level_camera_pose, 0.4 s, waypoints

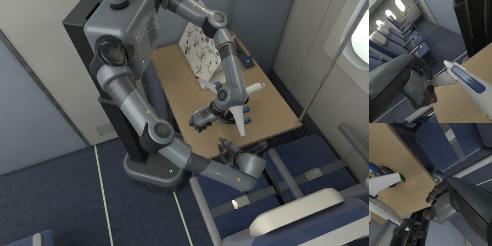R 103 944 509, -54 15 83, 7 99 -13, 19, tips 17 29 124, 25 65 124, 6 65 124, -13 40 67. L 17 949 598, 0 100 2, 96 -1 28, 5, tips 17 -29 108, 25 -59 109, 6 -44 66, -13 -42 58. Base. Camera 1939, -5 84 55, 100 6 0
R526736377446515583507599487019t500500500i500500500m500500500r500500500 L504737400500600502596499528005t500500500i500500500m500500500r500500500 B500500500

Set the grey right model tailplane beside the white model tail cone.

R526736377446515583507599487020t500499499 L504737400500600502596499528009t500503500i500498500m500501500
